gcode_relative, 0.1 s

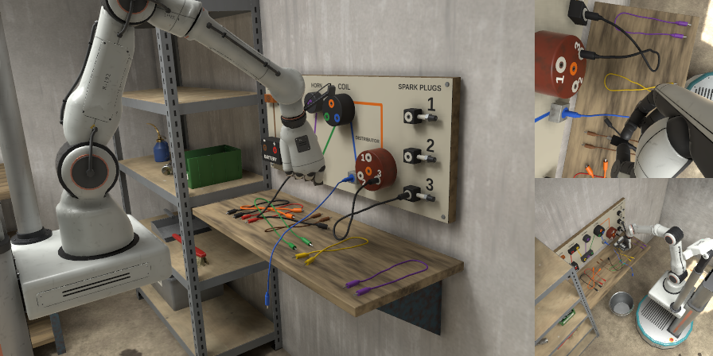R 672 42 972, 46 69 -56, -11 -59 -80, 0, tips 24 51 154, 26 80 156, 9 64 89, -14 60 80, -31 60 72. Base. Camera -118 -1049 1315, 49 83 -26, 85 -52 -7

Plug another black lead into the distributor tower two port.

G91 G1 X1.7 Y-8.5 Z-3.8 A1.9 B-0.4 C0.6 S0.0
